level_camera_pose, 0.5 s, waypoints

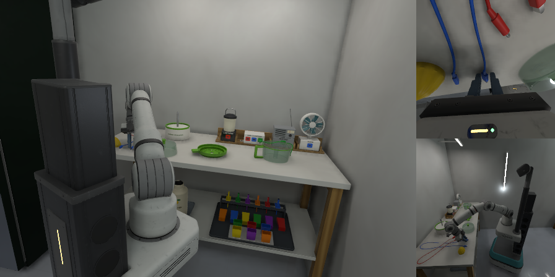R -376 433 1195, 11 87 -48, 99 -14 -4, 20. Base. Camera 452, 2 30 95, 100 -6 0
R406608549511587452599486496020 B500500500

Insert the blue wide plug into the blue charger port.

R406608549522585452596473496020
